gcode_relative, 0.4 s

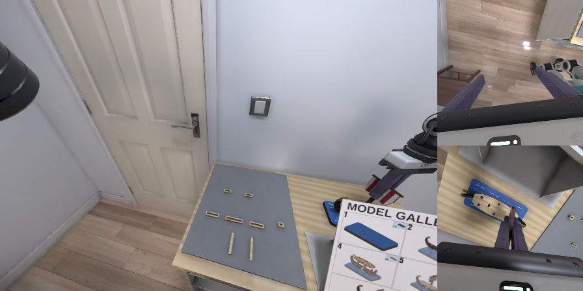R 409 -575 178, 0 7 -100, 1 100 7, 6. L 329 501 368, 0 0 -100, 0 -100 0, 128. Base. Camera 158 -10 593, 82 -9 -57, -11 -99 0

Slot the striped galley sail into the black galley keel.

T1 G91 G1 X-7.7 Y-55.0 Z-13.8 A0.7 B0.3 C-14.3 S0.5
